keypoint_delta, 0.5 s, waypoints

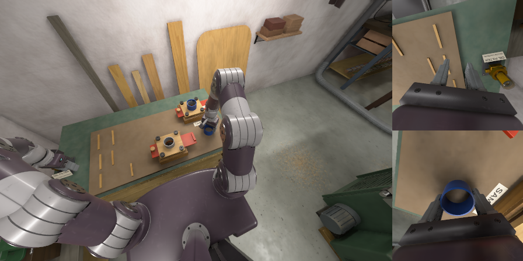R 86 735 482, 0 100 0, -88 0 47, 68. L -604 628 187, 0 100 1, -100 0 -1, 40. Base. Camera 1622, 0 84 54, 100 0 0

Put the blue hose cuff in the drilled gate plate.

R500488500491500505509500496 L499501500 B500500500
